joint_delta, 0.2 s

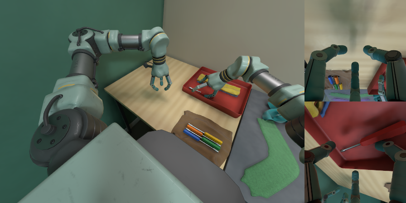R joints 87 2 -89 52 -97 76 -4, 625 114 45, 6 49 -87, -87 -40 -28, 90, tips 0 -53 147, 46 26 147, -46 27 147. L joints 102 60 -97 113 -112 100 56, 453 289 86, 5 -13 -99, 82 57 -4, 39, tips 0 28 147, 24 -14 147, -24 -14 146. Torso joints 251. Base. Camera 85 51 481, 49 41 -77, 64 -77 0

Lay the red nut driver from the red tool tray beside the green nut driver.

R500499501495497491505501t500500500i500500500m500500500 L500500500500500500500501t500500500i500500500m500500500 B500500500
